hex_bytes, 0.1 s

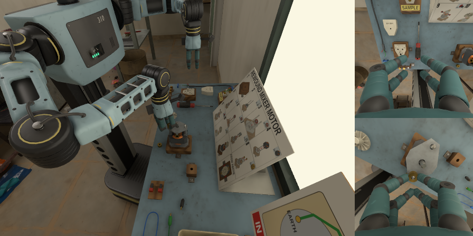R -83 476 441, 0 100 0, 43 0 -90, 12, tips 18 -15 130, 19 13 129, -19 5 130, -19 -5 130. L 48 369 736, 0 100 0, -10 0 -99, 25, tips 19 21 131, 19 -21 131, -19 -21 131, -19 21 131. Base. Camera 619, -5 70 71, 100 7 0

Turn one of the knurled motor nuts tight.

8067FB7FF800800800FFF7FF80D7F38007F37F48007F47F38008027F3800800800800800800C6C800800800800800800800800800800800800800800800
